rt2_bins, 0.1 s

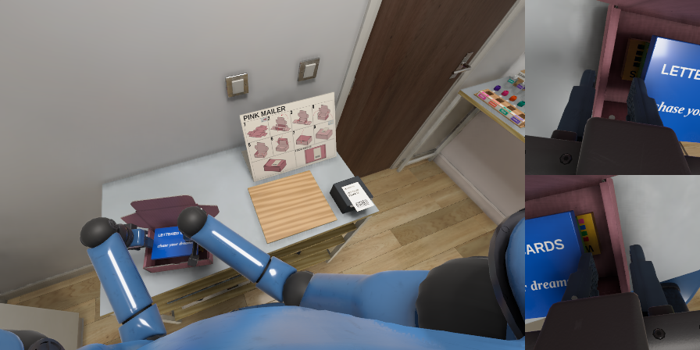R 403 144 106, 17 5 -98, -1 -100 -5, 34. L 405 347 108, 18 -6 -98, 0 -100 6, 34. Base. Head -8 56. Camera 101 -9 887, 56 -8 -83, -14 -99 0

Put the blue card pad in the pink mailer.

0 131 128 124 128 128 128 161 131 128 125 128 128 128 161 128 128 128 128 128
